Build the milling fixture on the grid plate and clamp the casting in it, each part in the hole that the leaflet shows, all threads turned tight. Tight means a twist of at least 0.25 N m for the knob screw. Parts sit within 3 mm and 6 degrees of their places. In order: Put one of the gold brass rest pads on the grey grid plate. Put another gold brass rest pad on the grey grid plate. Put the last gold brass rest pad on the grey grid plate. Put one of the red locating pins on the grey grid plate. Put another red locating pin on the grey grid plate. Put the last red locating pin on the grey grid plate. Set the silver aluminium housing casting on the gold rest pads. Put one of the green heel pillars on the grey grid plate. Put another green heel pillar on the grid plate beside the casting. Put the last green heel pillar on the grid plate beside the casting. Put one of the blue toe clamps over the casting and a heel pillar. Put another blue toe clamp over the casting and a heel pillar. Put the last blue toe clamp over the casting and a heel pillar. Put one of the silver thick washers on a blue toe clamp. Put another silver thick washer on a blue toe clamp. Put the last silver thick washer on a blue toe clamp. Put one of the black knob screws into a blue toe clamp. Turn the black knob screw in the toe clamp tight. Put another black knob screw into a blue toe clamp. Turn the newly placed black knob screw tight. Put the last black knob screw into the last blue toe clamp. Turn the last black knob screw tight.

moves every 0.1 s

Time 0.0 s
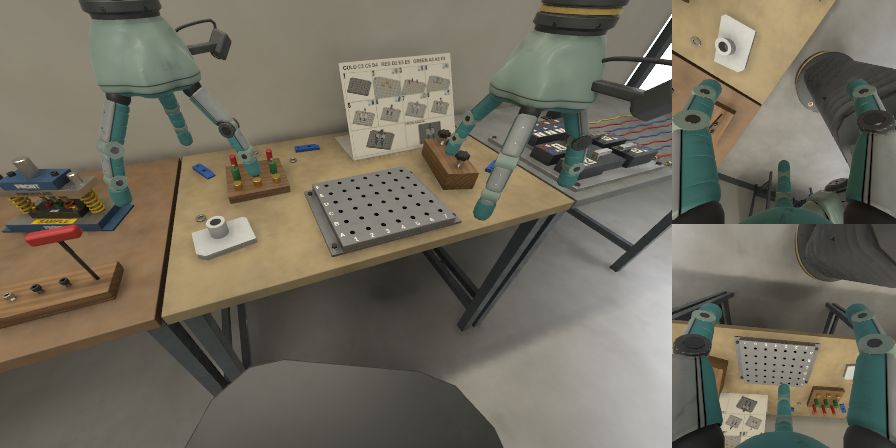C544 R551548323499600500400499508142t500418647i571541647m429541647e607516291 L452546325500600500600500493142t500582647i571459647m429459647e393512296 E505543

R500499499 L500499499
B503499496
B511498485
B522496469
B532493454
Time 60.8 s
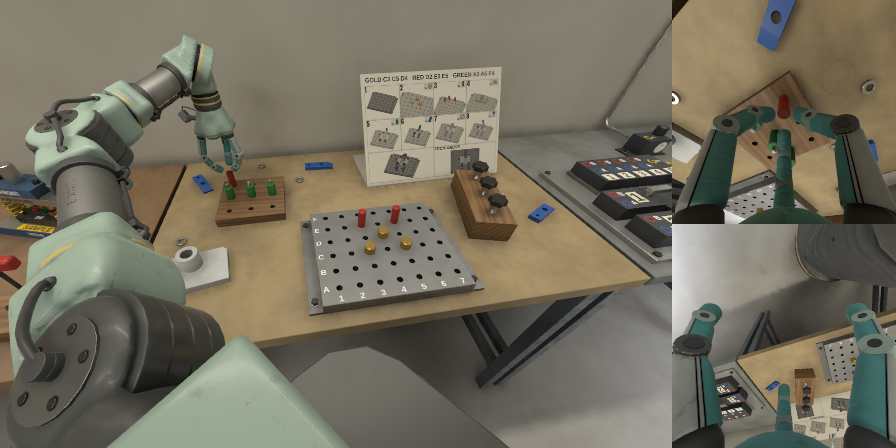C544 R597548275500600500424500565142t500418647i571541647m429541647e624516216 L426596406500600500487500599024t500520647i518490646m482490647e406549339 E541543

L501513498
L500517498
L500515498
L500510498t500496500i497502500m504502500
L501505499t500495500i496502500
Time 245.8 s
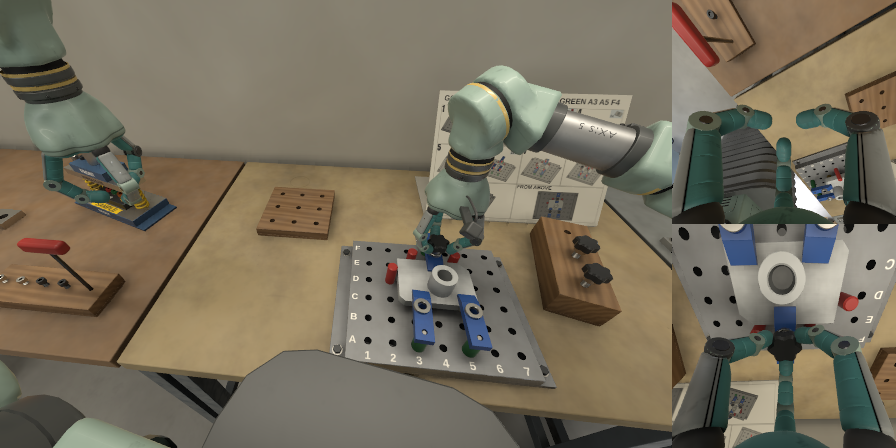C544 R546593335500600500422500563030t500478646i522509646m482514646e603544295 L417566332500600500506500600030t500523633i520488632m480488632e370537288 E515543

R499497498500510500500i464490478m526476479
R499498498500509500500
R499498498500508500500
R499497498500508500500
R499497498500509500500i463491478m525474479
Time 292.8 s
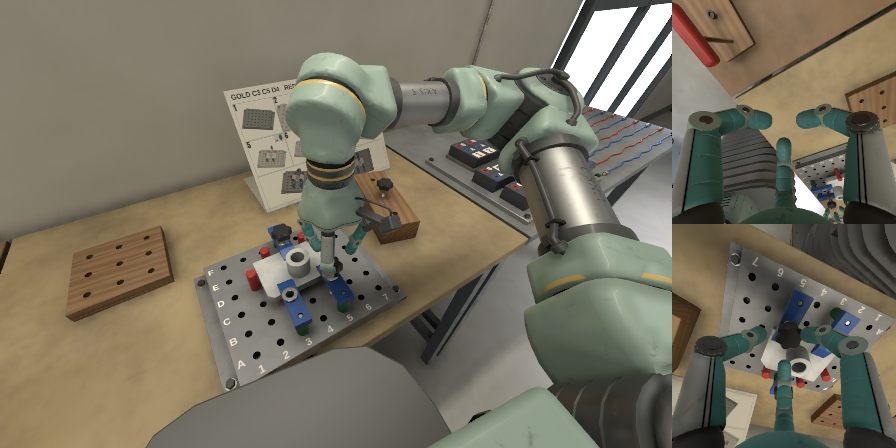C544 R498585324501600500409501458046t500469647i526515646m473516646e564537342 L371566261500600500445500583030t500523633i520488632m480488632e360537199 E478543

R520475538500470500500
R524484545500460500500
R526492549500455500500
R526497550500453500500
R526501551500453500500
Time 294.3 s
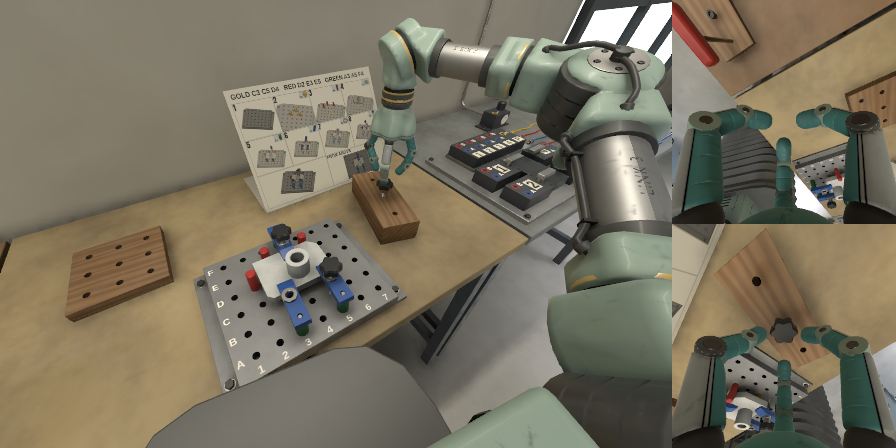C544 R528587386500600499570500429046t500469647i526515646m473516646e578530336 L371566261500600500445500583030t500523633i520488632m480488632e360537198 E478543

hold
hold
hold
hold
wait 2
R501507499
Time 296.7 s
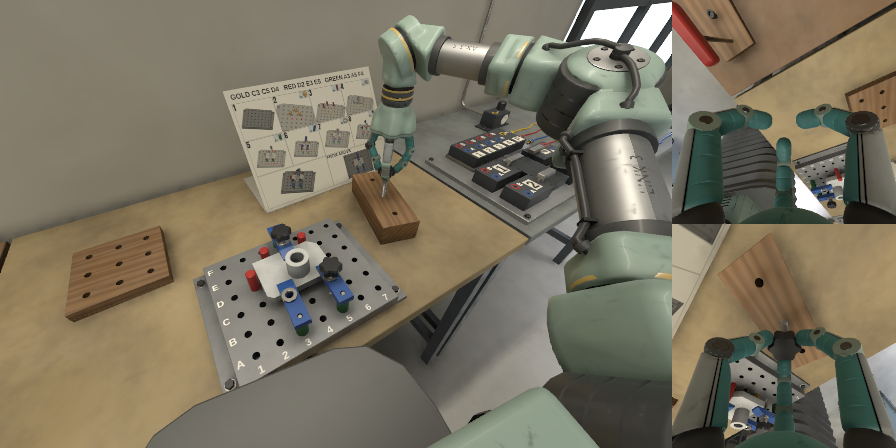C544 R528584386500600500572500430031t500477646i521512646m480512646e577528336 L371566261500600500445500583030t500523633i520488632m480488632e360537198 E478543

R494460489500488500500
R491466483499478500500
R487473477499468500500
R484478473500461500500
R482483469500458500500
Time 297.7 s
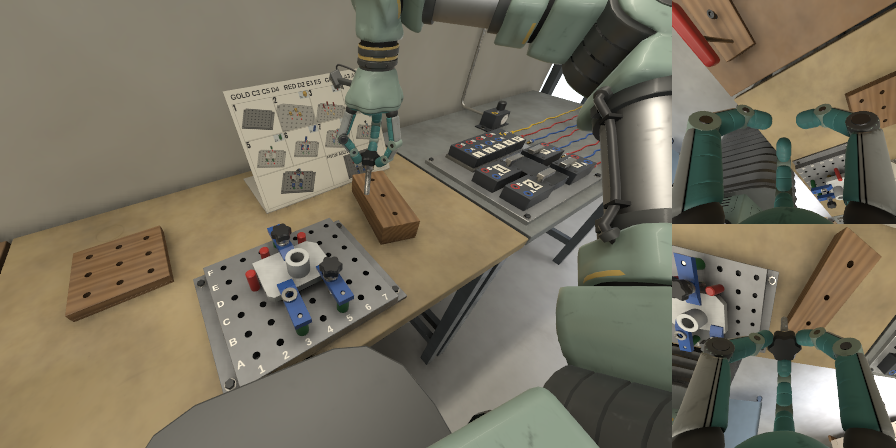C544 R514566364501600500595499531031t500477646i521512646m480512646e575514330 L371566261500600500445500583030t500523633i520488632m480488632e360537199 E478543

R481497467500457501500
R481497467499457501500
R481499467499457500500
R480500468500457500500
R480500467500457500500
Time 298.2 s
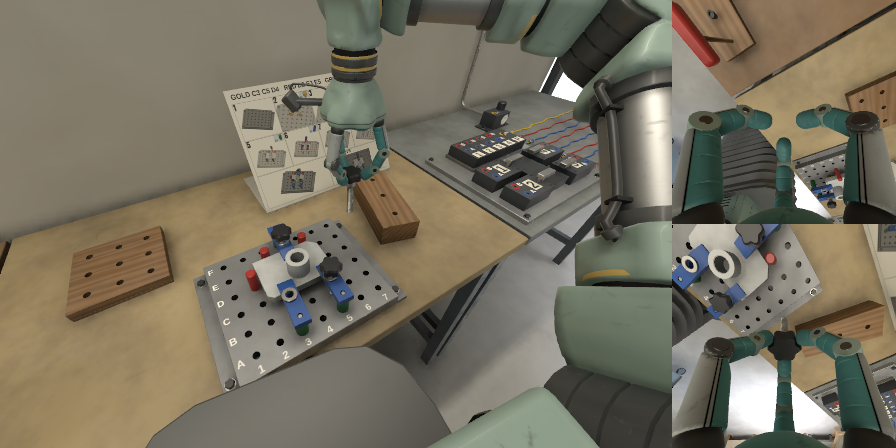C544 R504565349501600500552499585031t500477646i521512646m480512646e572511330 L371566261500600500445500583030t500523633i520488632m480488632e360537199 E478543

R481500467499457500500
R481500467499456500500
R481500468499456500500
R481500468499457500500
R481501468499457500500
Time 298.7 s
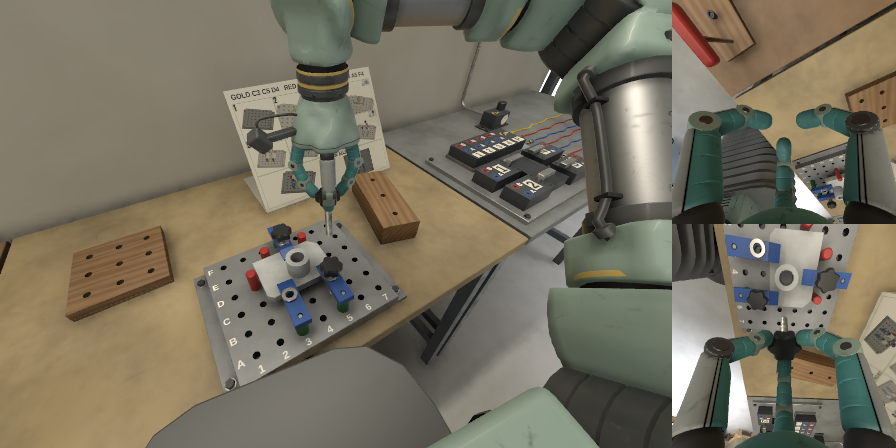C544 R495566334501600500484500599031t500477646i521512646m480512646e564509330 L371566261500600500445500583030t500523633i520488632m480488632e360537199 E478543

R481501467499457500500
R481502467500457501500
R481503468500457501500
R481505468499458500500
R482509469499464500500
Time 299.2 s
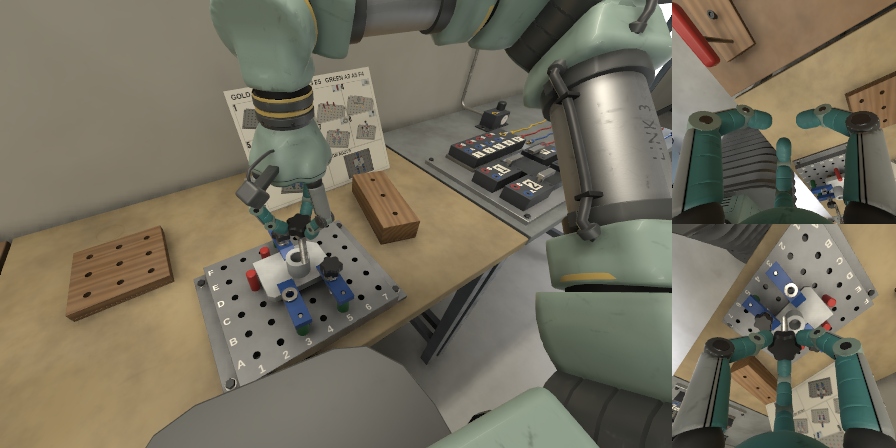C544 R485568319500600501424500565031t500477646i521512646m480512646e554508331 L371566261500600500445500583030t500523633i520488632m480488632e360537199 E478543

R484513472499473500500
R489515481500484501500
R495514489
R499509496
hold
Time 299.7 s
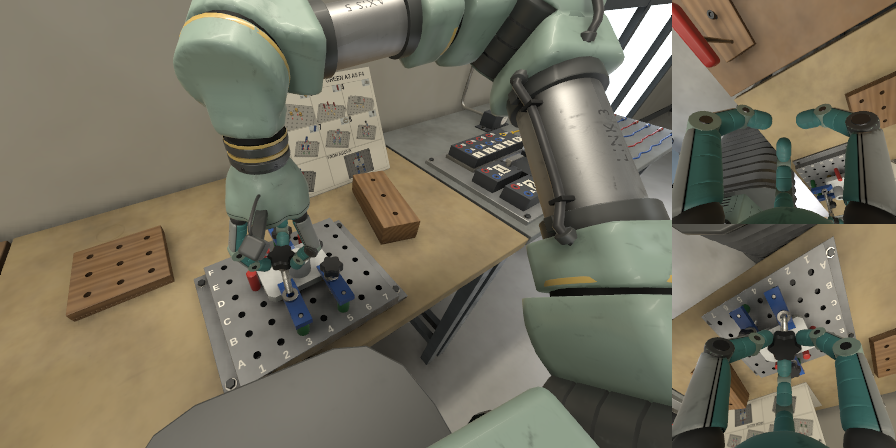C544 R480574311500600501410500544031t500477646i521512646m480512646e547510333 L372566261500600500445500583030t500523633i520488632m480488632e360537199 E478543

hold
hold
R502499499
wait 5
R502500499
R502502499501500500500
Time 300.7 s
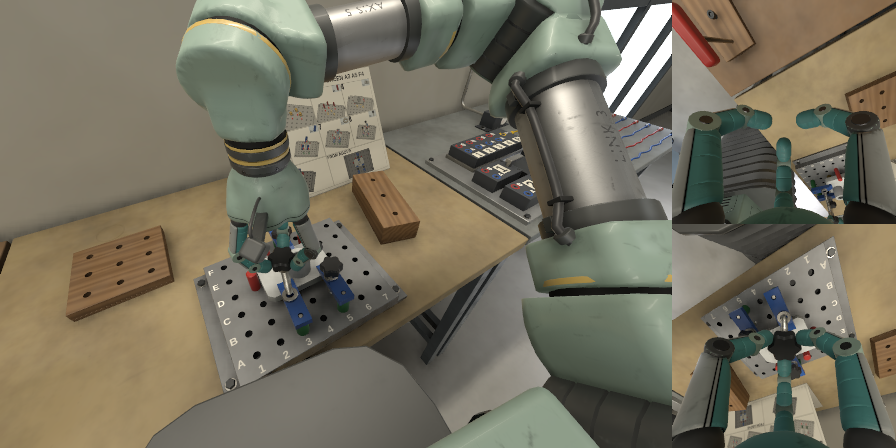C544 R480575311500600500410499544031t500477646i521512646m480512646e547511333 L372566261500600500445500583030t500523633i520488632m480488632e360537199 E478543

R502504499
R502505499
R502504499
R502503500
R503501500
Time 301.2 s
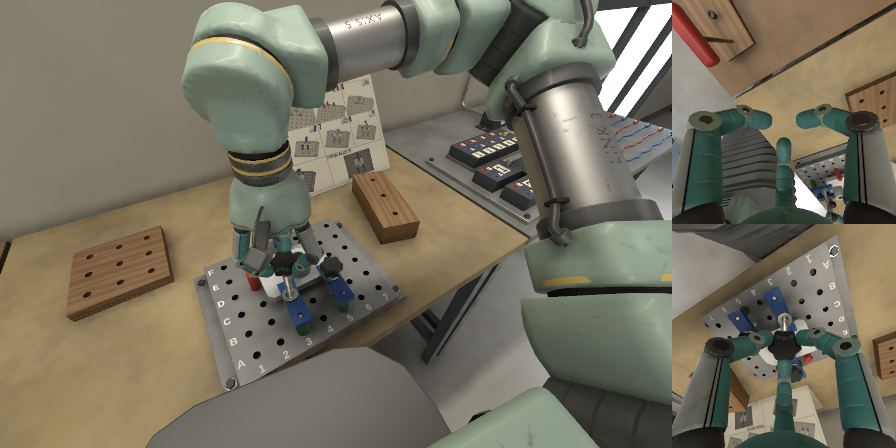C544 R481577310500600501410499544031t500477646i521512646m480512646e546512334 L372566261500600500445500583030t500523633i520488632m480488632e360537199 E478543

R503502500
R502503500
R501505499
R500503498
R499502498
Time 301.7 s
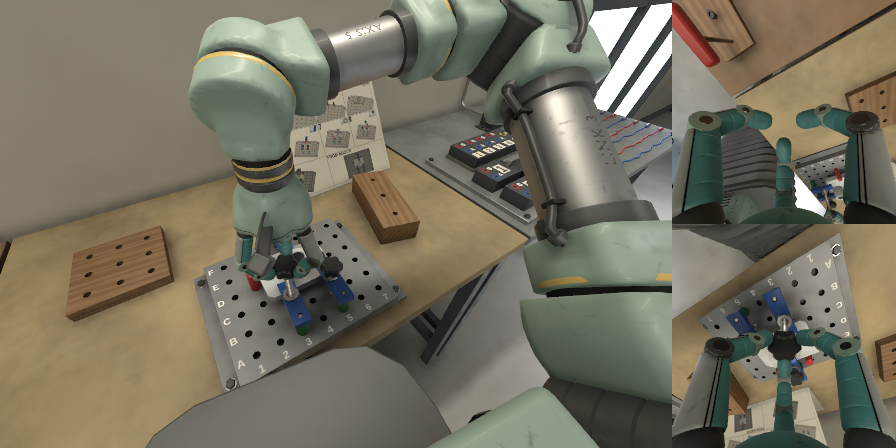C544 R481579311500600501410499544031t500477646i521512646m480512646e546513334 L372566261500600500445500583030t500523633i520488632m480488632e360537199 E478543

R499502498
R500504499
R501505499
R502505499
R502505499
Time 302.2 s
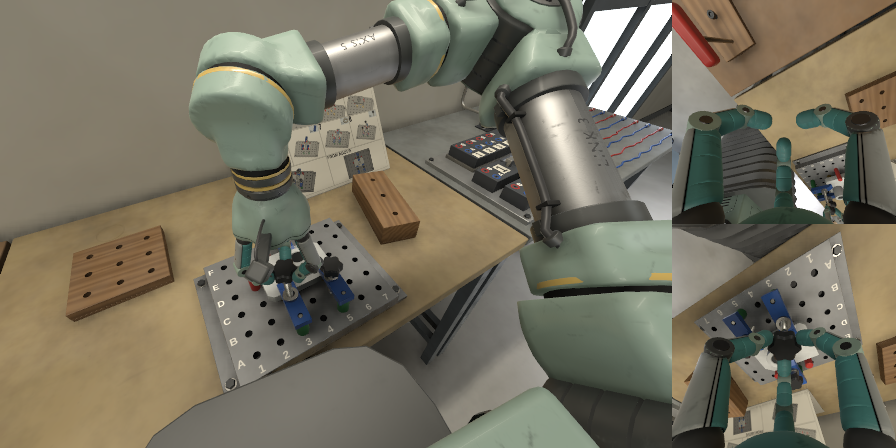C544 R480581310500600501410499544031t500477646i521512646m480512646e545514335 L372566261500600500445500583030t500523633i520488632m480488632e360537199 E478543

R501505499
R501505499
R501505499
R501505500
R501505500
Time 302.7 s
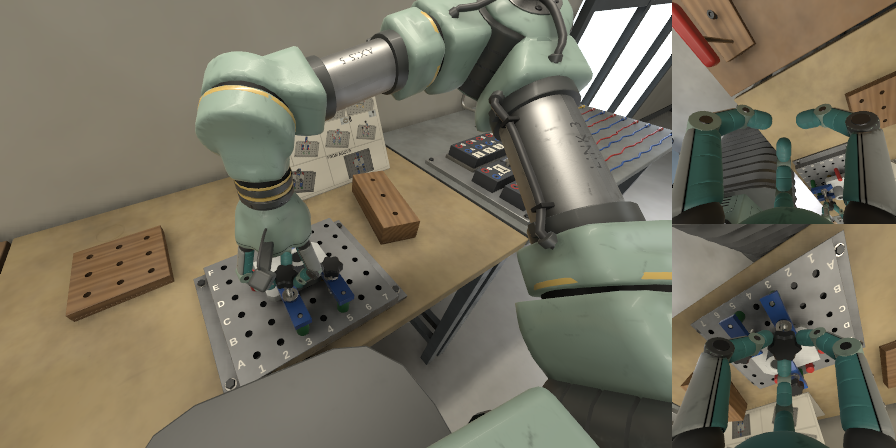C544 R480585310500600501410499544031t500477646i521512646m480512646e545516336 L372566261500600500445500583030t500523633i520488632m480488632e360537199 E478543

R502505499
R502506499
R502506499
R501505500
R501505499
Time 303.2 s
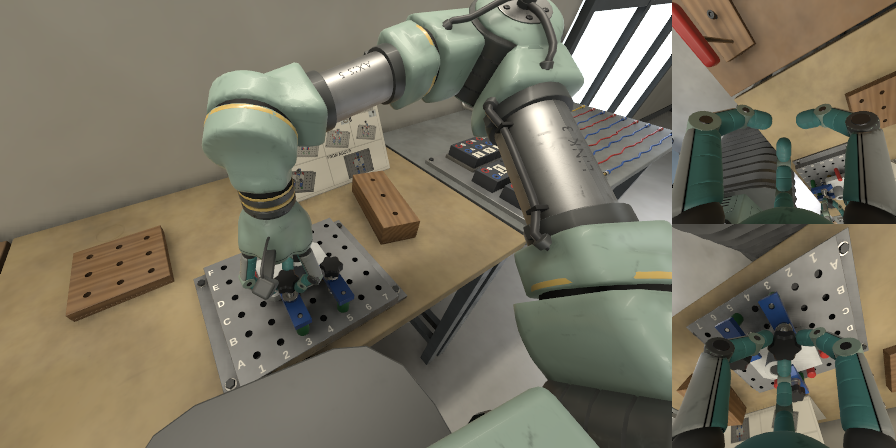C544 R480587310500600501410499544031t500477646i521512646m480512646e544518337 L372566261500600500445500583030t500523633i520488632m480488632e360537199 E478543

R501505499
R501505499
R501505500
hold
R502501499
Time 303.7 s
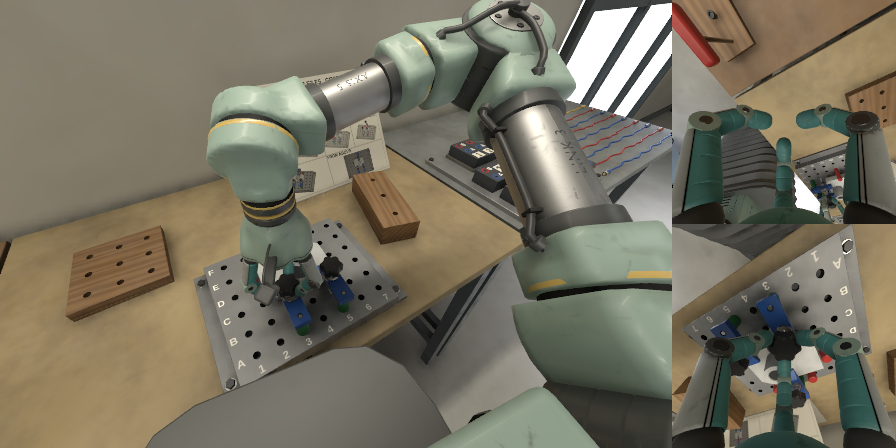C544 R480590310500600501410499544031t500477646i520512645m480512646e544520337 L372566261500600500445500583030t500523633i520488632m480488632e360537199 E478543

hold
hold
R501500499499506500500t500515494i482490491m519488490
R501499500499512500500t500520490i476486486m525485485
R501499500499518500500i475486486m526484484
R501499499500524500500
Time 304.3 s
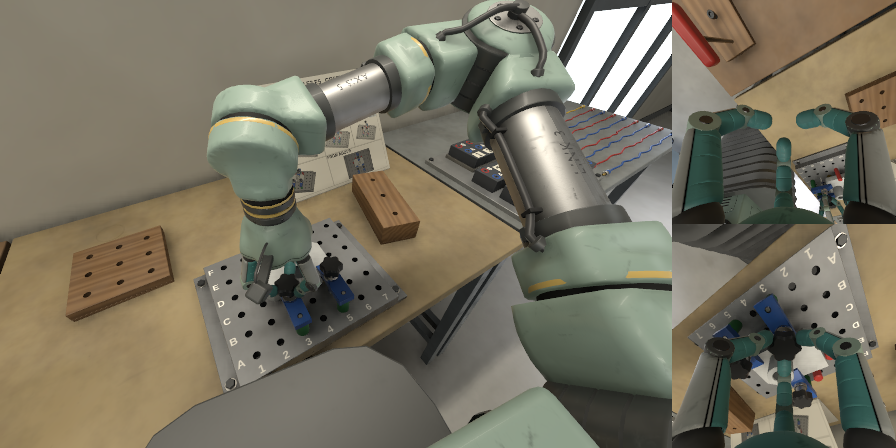C544 R480590310500600500416500555030t500478646i520512645m480512646e544520338 L372566261500600500445500583030t500523633i520488632m480488632e360537199 E478543

R501499499500537500500m525485485
R501499499501550500500
R501499499501558500500
R501499499501561500500
R501499500500561501500
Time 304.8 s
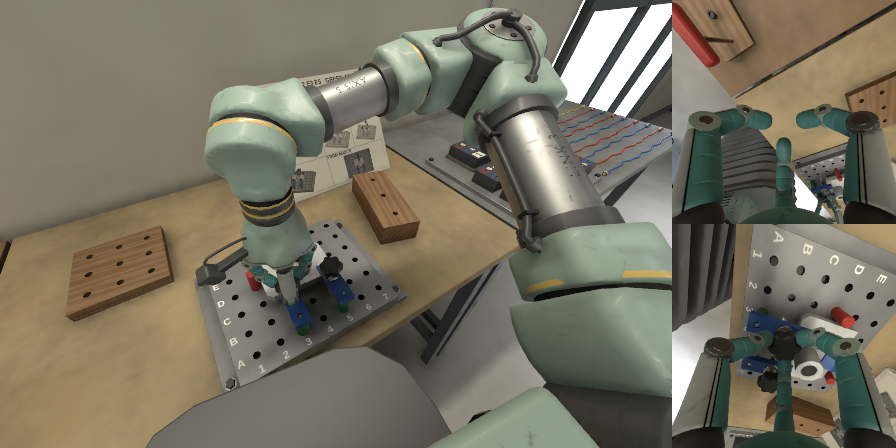C544 R480590310501600501478500598030t500478646i520512645m480512646e543522338 L372566261500600500445500583030t500523633i520488632m480488632e360537199 E478543

R501499500500561501500
R501499500500561501500
R501499499501562500500
R501499499501561500500
R502499499500561500500
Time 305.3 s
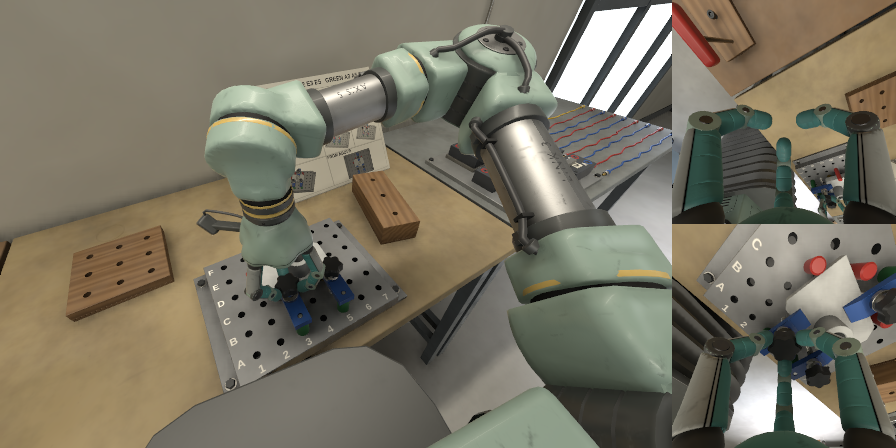C544 R480591310500600500569500572030t500478646i520512645m480512646e543526340 L372566261500600500445500583030t500523633i520488632m480488632e360537199 E478543

R502499500500561500500
R502499499500561500500
R502499499501561500500
R502499499501561500500
R502499499500561500500
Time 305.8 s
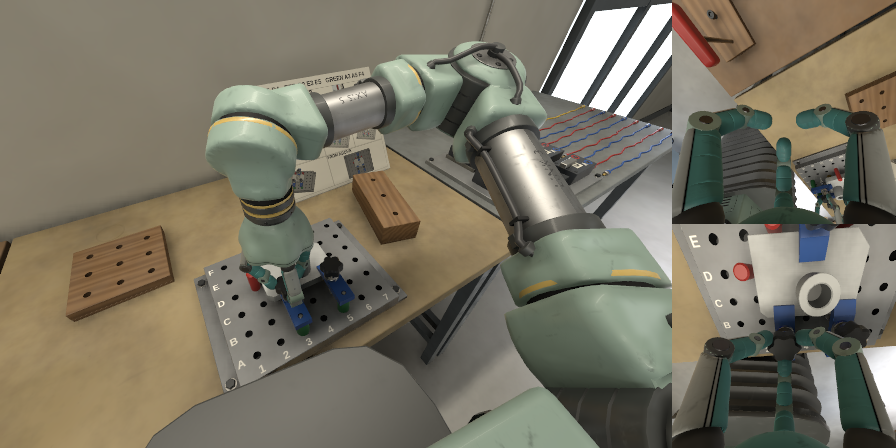C544 R480591310500600500599500483030t500478646i521511645m480512646e543530341 L372566261500600500445500583030t500523633i520488632m480488632e360537199 E478543

R502499499500561500500
R502499499500561500500
R502499499501561500500
R502499499501561500500i474488486m524484485
R501499498500561500500
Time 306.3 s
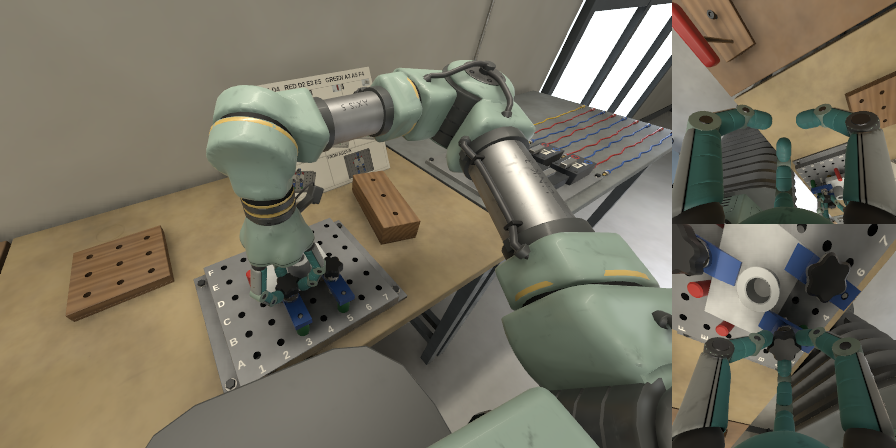C544 R480591311500600500550500413030t500477646i520511645m480512646e543535342 L372566261500600500445500583030t500523633i520488632m480488632e360537199 E478543

R501499498500561500500
R501499498500561500500
R501499498501561500500
R501499499501561500500
R501499499500561501500
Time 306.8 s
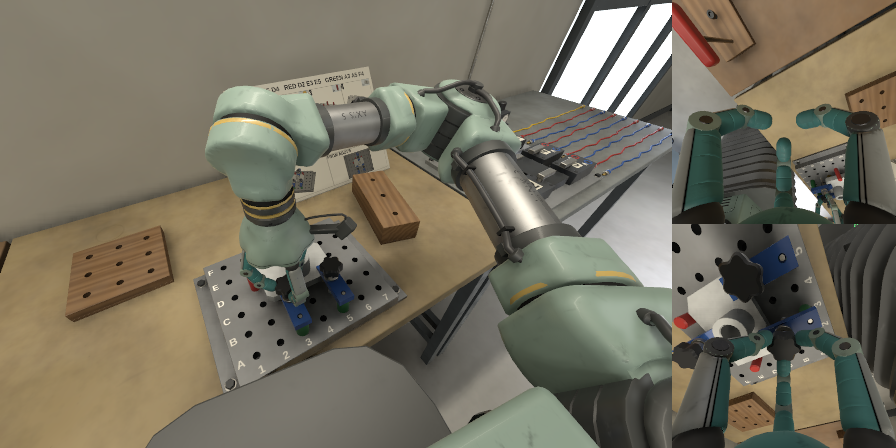C544 R480591310500600500447500415030t500477646i520512645m480511646e541541343 L372566261500600500445500583030t500523633i520488632m480488632e360537198 E478543

R501499499500560501500
R501499499500555501500
R500499499500546500500
R500499499500529500500
hold
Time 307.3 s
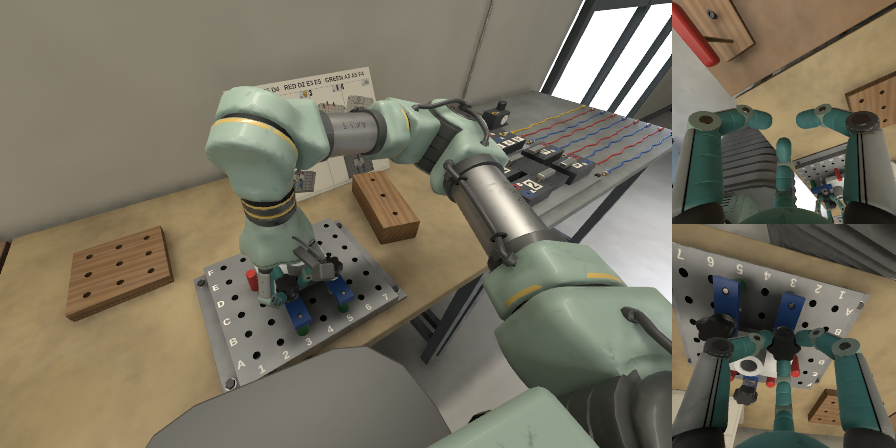C544 R480591310500600500402500478030t500477646i520512645m480511646e539547344 L372566261500600500445500583030t500523633i520488632m480488632e360537199 E478543

R501499499
hold
Ri476487486m526486485
Rt500516493i481490490m520489489
R501499499500499500500t500505498i493496497m507496497
R501499499500495500500t500499500i501500500m499500500
R501499499500483500500t500498500i502501500m498501500
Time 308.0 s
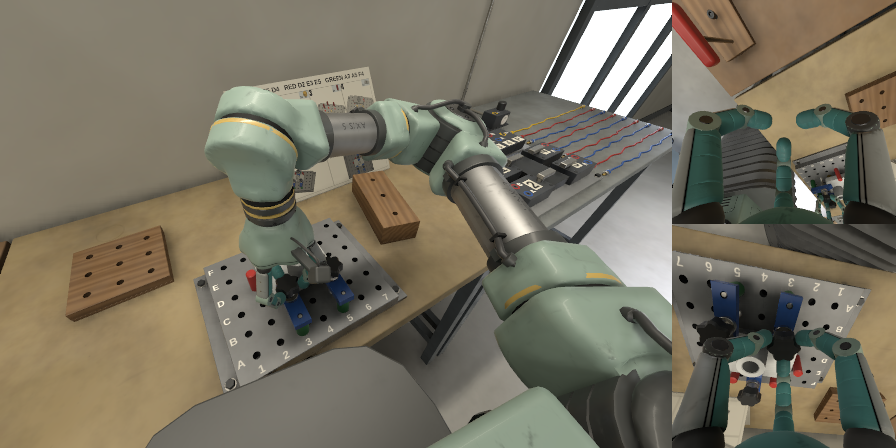C544 R480591310500600500402500480032t500476646i520512646m478511646e539547344 L372566261500600500445500583030t500523633i520488632m480488632e360537199 E478543

R501500499500469500500t500497500i503502500m498502500
R501499500500454500500t500497500i503502500m498502500
R501499500500444500500t500494500i506503501m495504500
R501499500500440500500t500493500
R502499499500439500500t500496500
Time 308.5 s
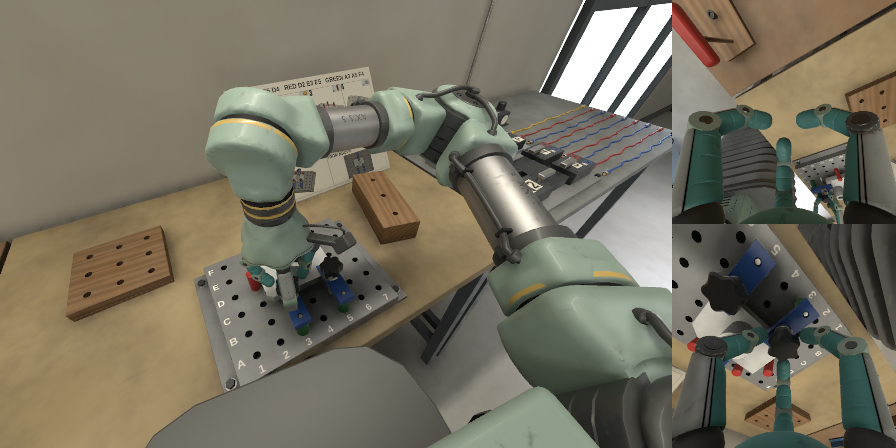C544 R480591310500600500440500420046t500469646i526515646m473515646e541542343 L372566261500600500445500583030t500523633i520488632m480488632e360537199 E478543

R502499499500438500500
R501499499500438500500
R501499500500438500500
R501499500499438500500
R502498500499438500500
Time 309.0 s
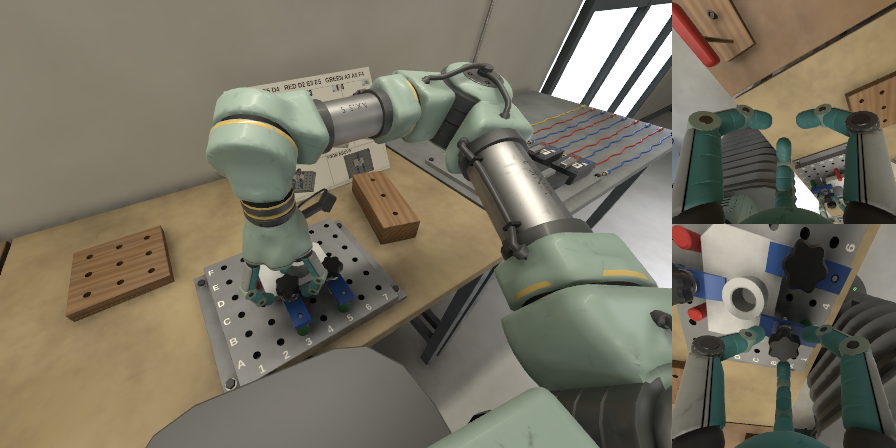C544 R480591310500600500534500406049t500467646i527516647m471516646e542535342 L372566261500600500445500583030t500523633i520488632m480488632e360537199 E478543

R502499499500438500500
R502498499500439500500
R501499499500438500500
R501499499500438500500
R501499499500438500500
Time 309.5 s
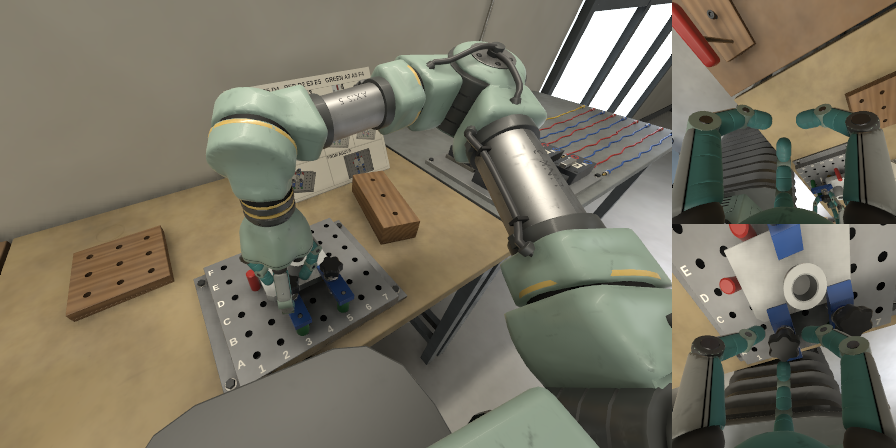C544 R480591310500600500597500477049t500467646i527516647m471516646e543529341 L372566261500600500445500583030t500523633i520488632m480488632e360537199 E478543

R501499499500439500500
R501499500499439500500
R502499500499438500500
R502498500499438500500
R502499499500438500500
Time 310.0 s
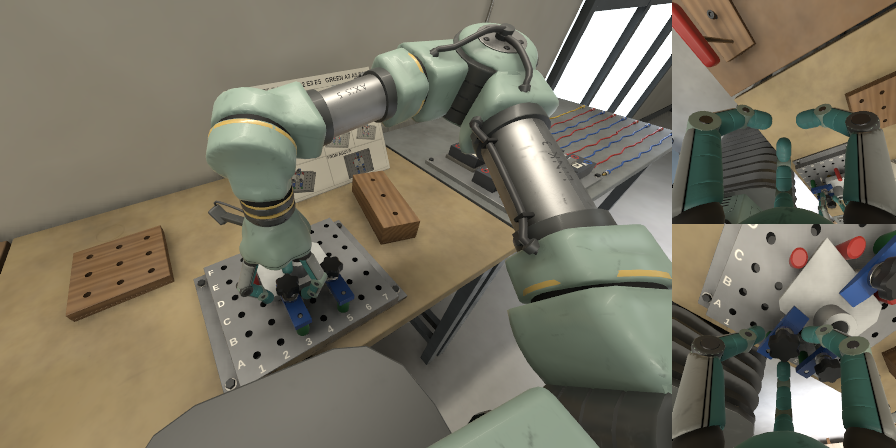C544 R480591310501600500572500569049t500467646i527516647m471516646e543525339 L372566261500600500445500583030t500523633i520488632m480488632e360537199 E478543

R501499499500438500500t500502500i499499500m502499500
R501499499500438500500t500504499i495497498m505498499
R501499500500438500500t500502500i499499500m502499500
R501498499499438500500t500505499i494497498m505497499
R501499499499439500500t500499501i501501501m499501501
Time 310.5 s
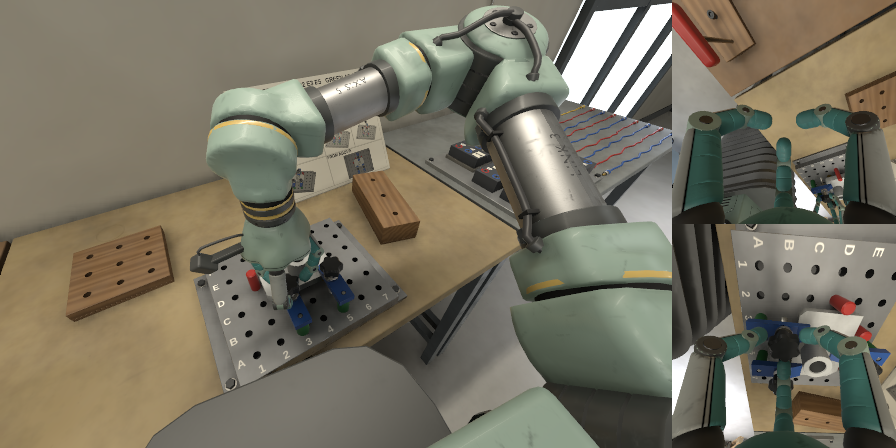C544 R480591310500600500481500598042t500470646i525514646m475514646e543521338 L372566261500600500445500583030t500523633i520488632m480488632e360537199 E478543

R501499499500445500500t500499501i502501501m499501501
R502499500500454500500t500502501i499499501m502499501
R502499500500472500500t500505500i497498500m504498500
R501499500t500506500i496498500
R501499499500499500500t500506500i496498500m504497500
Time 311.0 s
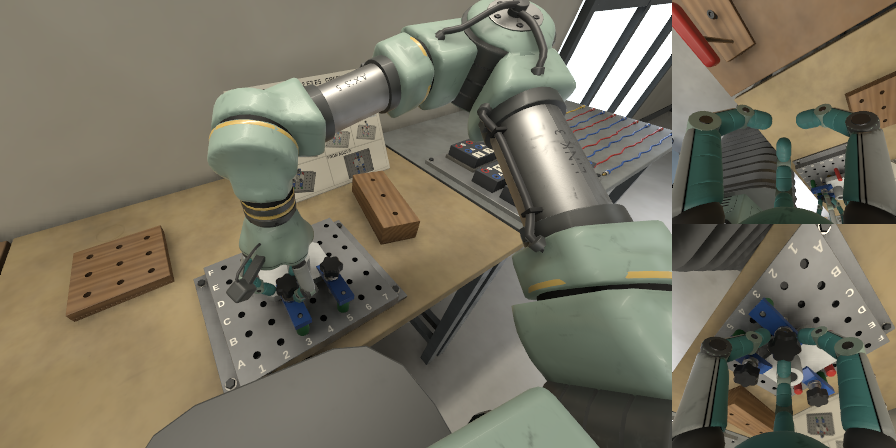C544 R480591310500600500428500569037t500474647i523513646m477513647e544520337 L372566261500600500445500583030t500523633i520488632m480488632e360537199 E478543

R501499499500505500500i496498500m504498500
R501499499500517500500t500509496i489493495m512493495
R501499499500532500500t500517491i478487488m522487487
R501499499500546500500t500519490i477487486m523486486
R501499499501555501500t500516492i479489488m520487488
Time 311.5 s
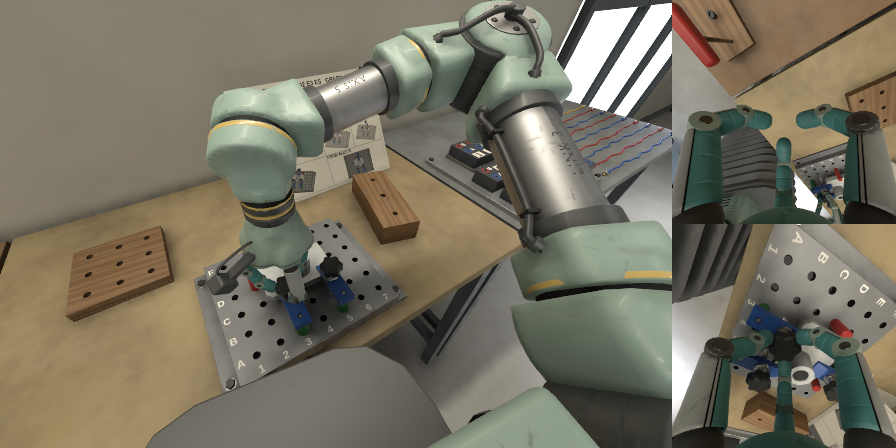C544 R480591310501600500449500586031t500477646i521511646m480513646e543521338 L372566261500600500445500583030t500523633i520488632m480488632e360537199 E478543

R501498499501560501500
R501498499501562500500t500516492i478489488m520486488
R501498500500562500500t500517492i477489488m521486488
R501498499500562500500
R501498499501562501500t500518492i476488487m522485487
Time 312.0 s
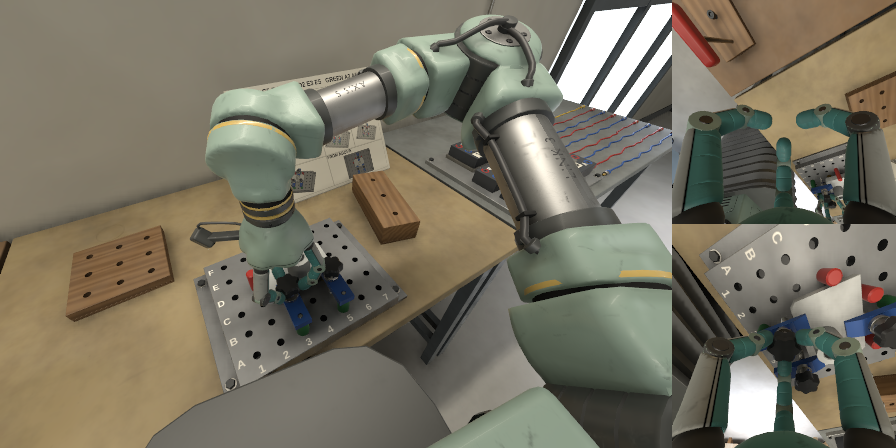C544 R480591310501600500550500587030t500477646i521511646m480512646e543524339 L372566261500600500445500583030t500523633i520488632m480488632e360537199 E478543

R502498499501562500500
R502498499501561500500
R502498499500562500500i476489487
R502498499500562501500
R502498499501562501500
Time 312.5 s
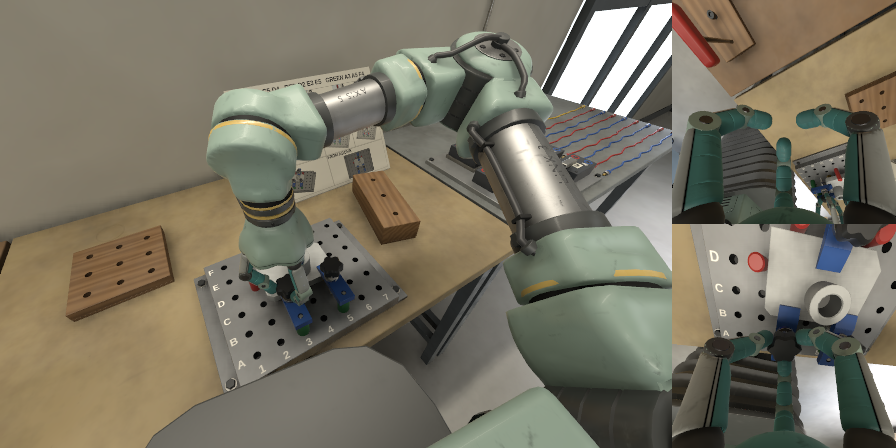C544 R480591310500600499600500506030t500477646i521511646m480512646e543528340 L372566261500600500445500583030t500523633i520488632m480488632e361537199 E478543

R502498499501561500500
R501498499500562500500t500518492i477490488m521486488
R501498499500562500500
R501498499500562500500e497515504
R501498498500561500500
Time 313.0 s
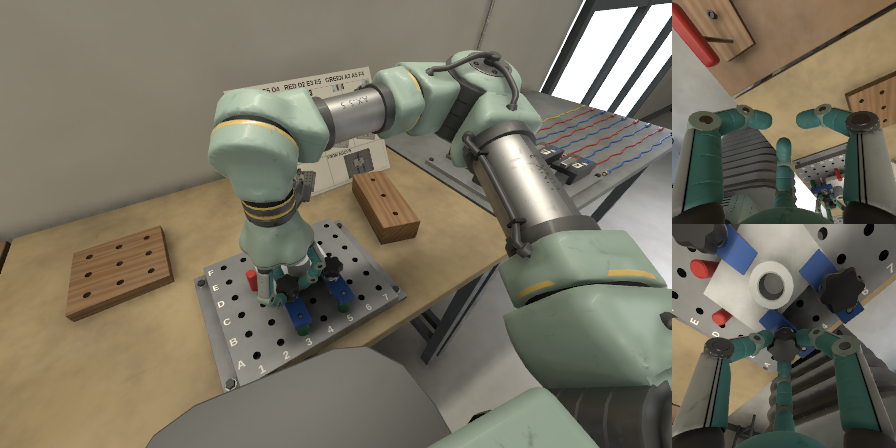C544 R480591310500600499560500420030t500477646i521511646m480512646e543533342 L372566261500600500445500583030t500523633i520488632m480488632e360537199 E478543

R501498498500562500500
R501498498501562500500
R501498498501562500500
R501498498500561500500
R501498499500561500500
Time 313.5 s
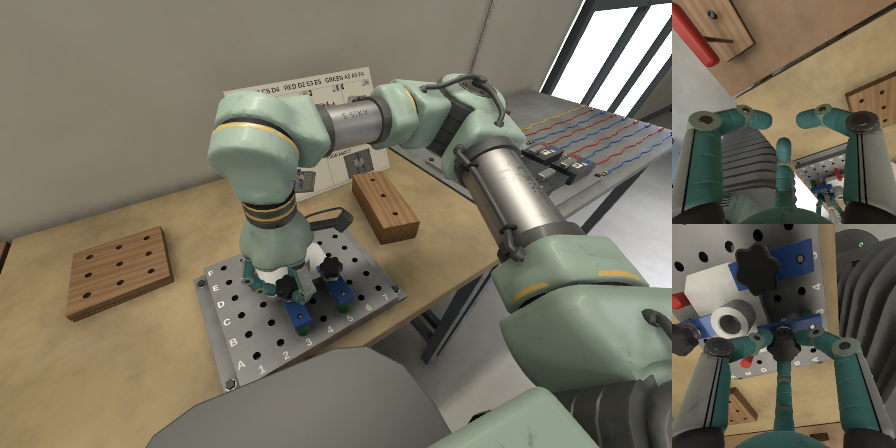C544 R480592310500600500475500403030t500477646i520511646m480512646e542540343 L372566261500600500445500583030t500523633i520488632m480488632e360537198 E478543

R501498499500562500500
R501498499500561500500
R501498499500555500500
R501498499500546500500t500517492i478490488m520487488
R501498499500529500500
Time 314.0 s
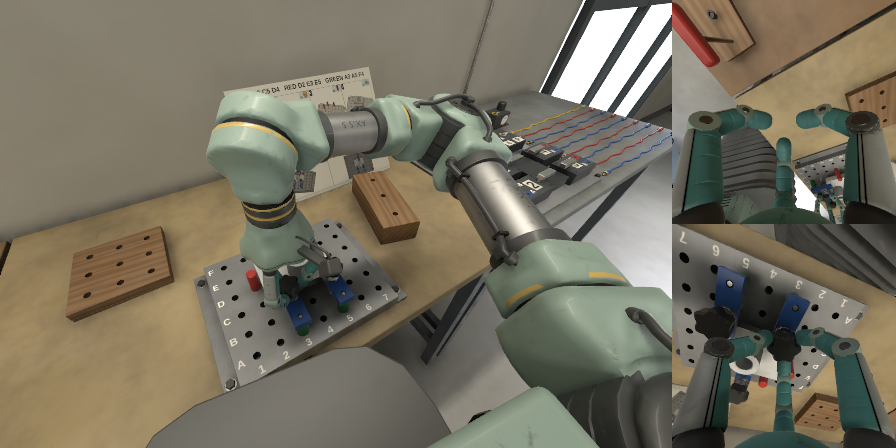C544 R480592310500600500405500470030t500477646i520511646m480512646e540546344 L372566261500600500445500583030t500523633i520488632m480488632e360537198 E478543

hold
R501498499500503500500
hold
hold
Rt500513494i483492491m516489491
R501498499500496501500t500505499i494497498m506496498
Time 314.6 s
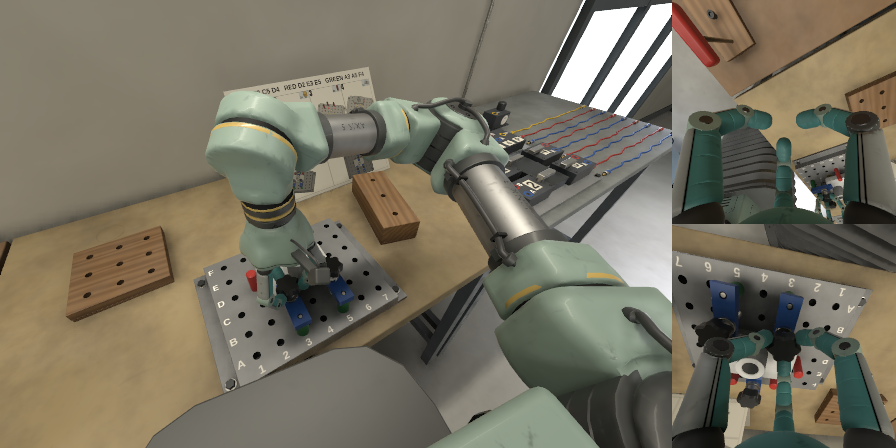C544 R480592310500600500402500481031t500477646i520511646m479512646e540547344 L372566261500600500445500583030t500523633i520488632m480488632e360537199 E478543

R501498499500483501500t500499500i501500500m499500500
R501498499500469500500t500498500i502501500m499501500
R501499499500454500500t500497500i503501500m498502500
R501499499500445500500t500497500i503502500m497503500
R501499500500440500500t500494500i506504500m495504500
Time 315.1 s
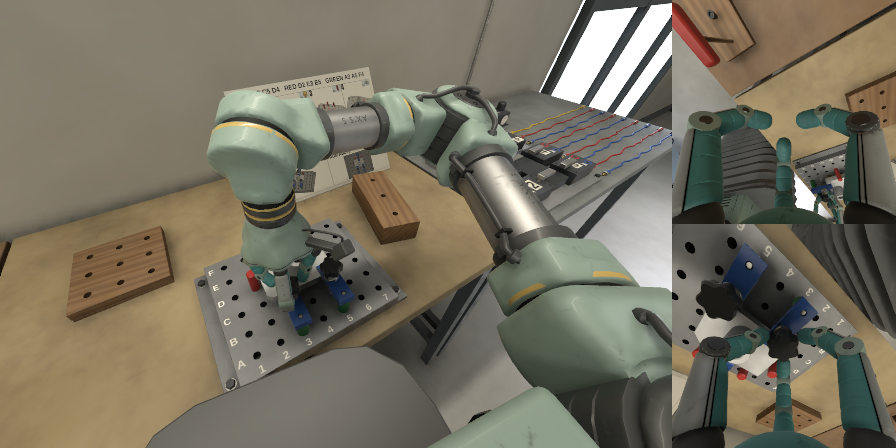C544 R480592310500600500432500427040t500472647i524514646m475514647e541543344 L372566261500600500445500583030t500523633i520488632m480488632e360537199 E478543

R501499500500438500500t500494499i505503500
R502499500500438500500t500496500m497502500
R502499499500438500500t500499500
R502499499500438500500
R501498499500438500500
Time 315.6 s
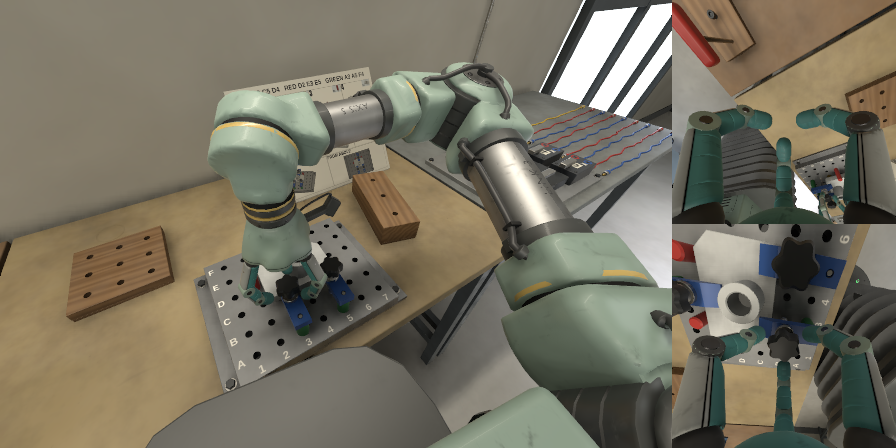C544 R480592310500600500525500403049t500467647i528516646m472516647e542536342 L372566261500600500445500583030t500523633i520488632m480488632e360537199 E478543

R501499499499439500500
R501498500500439500500
R502499500500438500500
R502499500500438500500
R502499499500438500500
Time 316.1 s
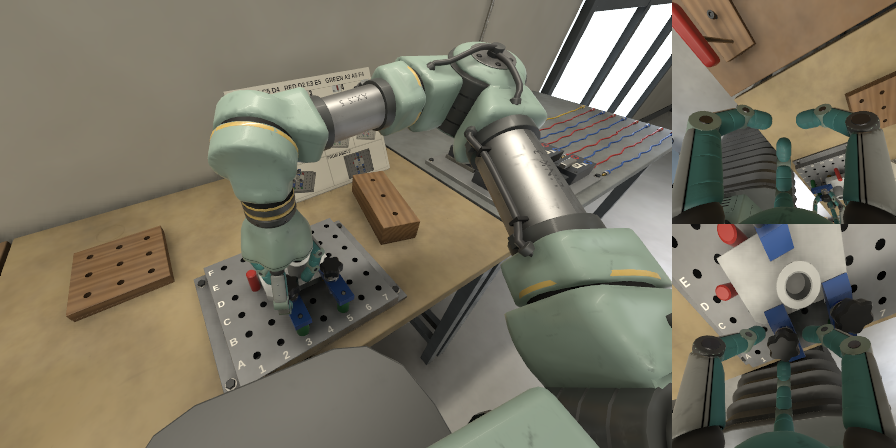C544 R480592310500600500595500468049t500467647i528516646m472516647e543530341 L372566261500600500445500583030t500523633i520488632m480488632e360537199 E478543

R501499499500438500500
R501499499500438500500
R501499499499438500500
R501498500499438500500
R501499500500438500500
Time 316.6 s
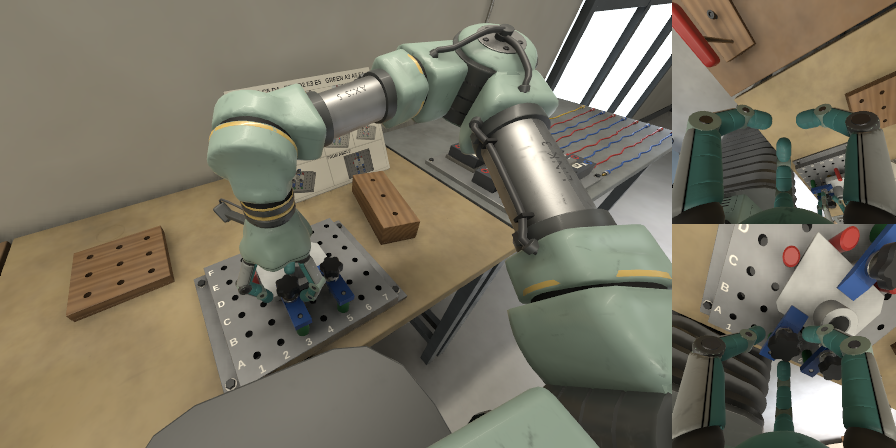C544 R480592310501600500579500562049t500467647i528516646m472516647e543525340 L372566261500600500445500583030t500523633i520488632m480488632e360537199 E478543

R501499499500439500500
R502499499500439500500
R502499499500438500500t500504499i495497499m505497499
R502499499500438500500t500502500i498499500m502499500
R501499499500438500500t500505498i494497498m507496498
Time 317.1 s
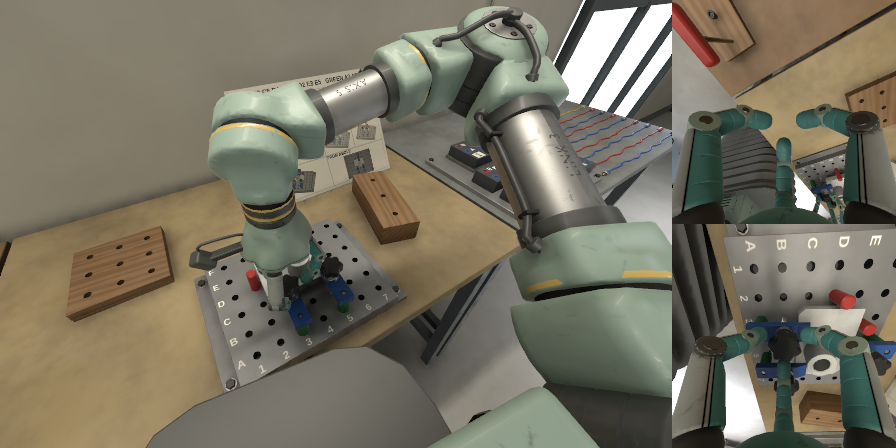C544 R480592310500600501501499600044t500470646i526515646m474515646e543522338 L372566261500600500445500583030t500523633i520488632m480488632e360537199 E478543

R501499500499439500500t500500501i501500501m499501501
R501498500499445500500
R501498500500454500500t500502501i499499501m502499501
R501499499500472500500t500505500i496498500m504498500
Rt500506500m505497500
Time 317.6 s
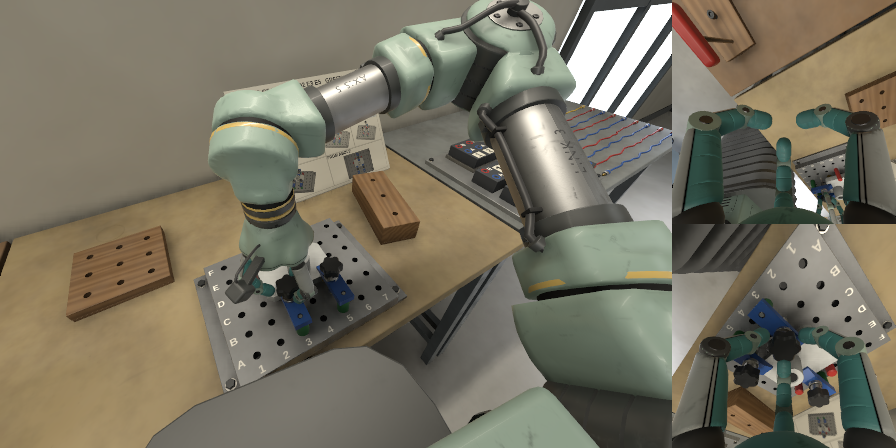C544 R480591310500600500428500569037t500474647i523513646m477513647e544520337 L372566261500600500445500583030t500523633i520488632m480488632e360537199 E478543

R501499499500499500500t500505500i496498500m505497500
R501499500500505500500t500504500i496498500m501500500
R501499500500517500500t500507497i492496497m509495496
R501499499500531500500t500512494i485492492m516490491
R501499499501546500500t500513494i484492492m516489491
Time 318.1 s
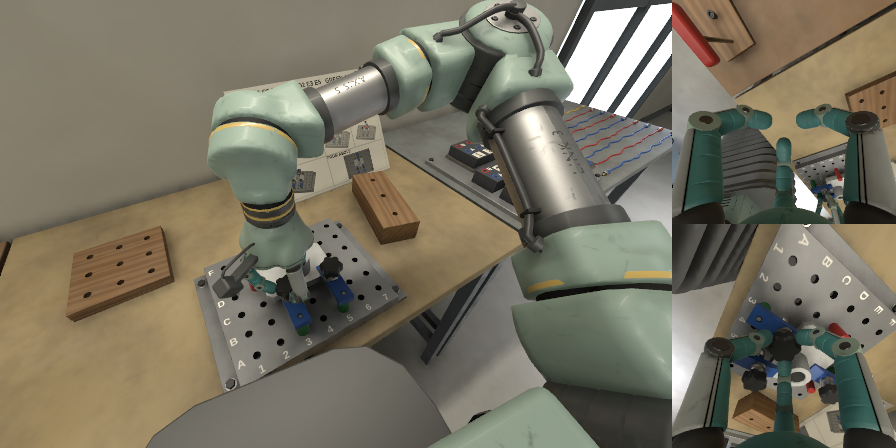C544 R480592310500600500448500586031t500477646i521511646m480512646e543520338 L372566261500600500445500583030t500523633i520488632m480488632e360537199 E478543

R501499499501556500500t500511495i486493493m514490493
R501498499501560500500t500512495i485493493m515490493
R502498499500561501500i485492493m516490492
R502498499500562501500m516489492
R502498499501562501500
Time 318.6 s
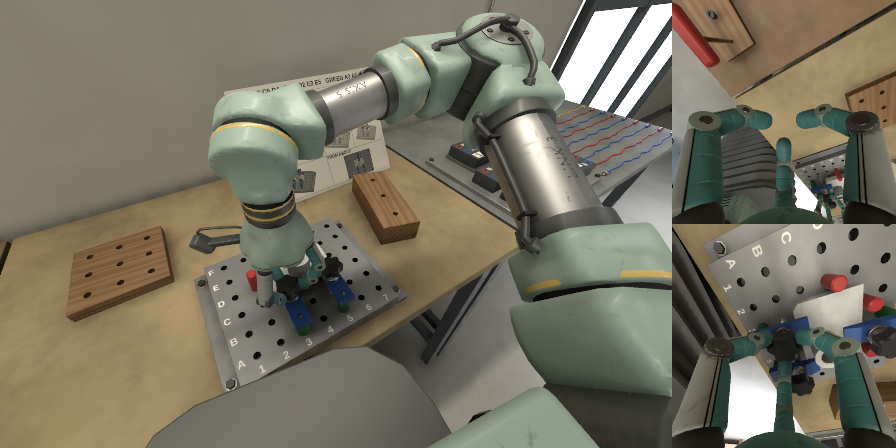C544 R480592310500600500541500591031t500477646i521511646m480512646e544523339 L372566261500600500445500583030t500523633i520488632m480488632e360537199 E478543

R501498499501562500500i484492492m515489492
R501499499500562500500i484493492
R501499499500562500500
R502498499500562500500
R502498499501562500500t500515493i481491490m518487490
